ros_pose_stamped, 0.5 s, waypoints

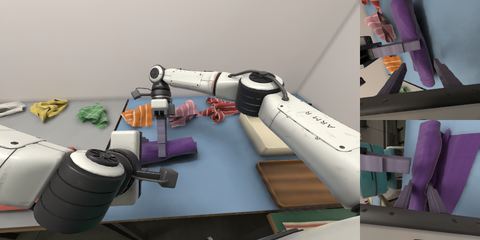R 411 -33 56, -69 15 -71, 69 -16 -71, 36. L 392 26 85, 63 -13 -77, -75 18 -64, 76. Base. Head -15 42. Camera 151 -22 428, 72 -19 -67, -26 -97 0
right_pose: {position: {x: 0.4108, y: -0.0326, z: 0.0558}, orientation: {x: -0.722, y: -0.577, z: 0.243, w: 0.294}}
right_gripper: {position: 0.0362}
left_pose: {position: {x: 0.3925, y: 0.0263, z: 0.0848}, orientation: {x: -0.586, y: 0.735, z: -0.261, w: 0.219}}
left_gripper: {position: 0.0760}
base: {forward: 0.0000, left: 0.0000, turn_left: 0.000}
head: {pan: -0.263, tilt: 0.732}

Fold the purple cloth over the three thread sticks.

right_pose: {position: {x: 0.4108, y: -0.0328, z: 0.0556}, orientation: {x: -0.721, y: -0.576, z: 0.245, w: 0.298}}
right_gripper: {position: 0.0326}
left_pose: {position: {x: 0.4173, y: 0.0069, z: 0.0523}, orientation: {x: -0.585, y: 0.736, z: -0.262, w: 0.218}}
head: {pan: -0.264, tilt: 0.732}
